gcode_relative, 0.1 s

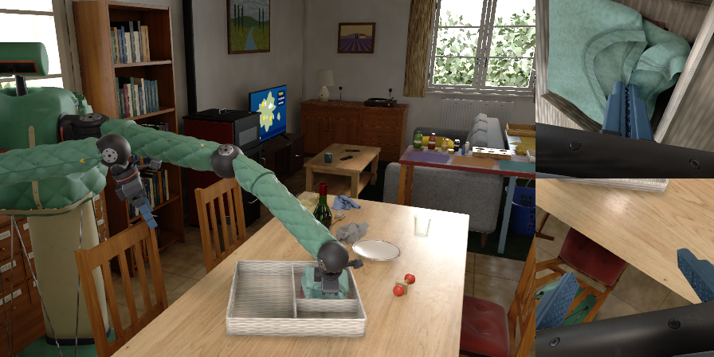R 580 544 344, -10 36 -93, 96 27 0, 108. L 522 1060 63, -57 5 -82, 82 -7 -57, 2. Base. Camera 1749 800 811, -95 6 -30, 6 100 0

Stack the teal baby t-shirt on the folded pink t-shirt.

T2 G91 G1 X2.0 Y0.0 Z0.0 A0.0 B0.0 C0.0 S0.7
